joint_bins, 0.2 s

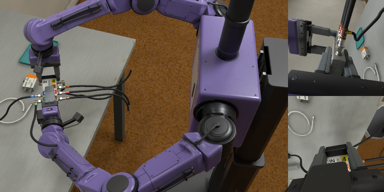R joints 122 -14 20 47 15 -87 125, 623 -28 1027, 1 -1 -100, -96 -29 -1, 49. L joints 83 44 73 87 42 -41 -30, 603 36 1018, 31 -95 0, 0 0 -100, 24. Torso joints 764. Camera 231 833 2049, 4 -63 -78, -99 -11 4

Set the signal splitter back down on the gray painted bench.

128 128 128 128 128 128 128 107 128 128 128 128 128 128 128 1 128
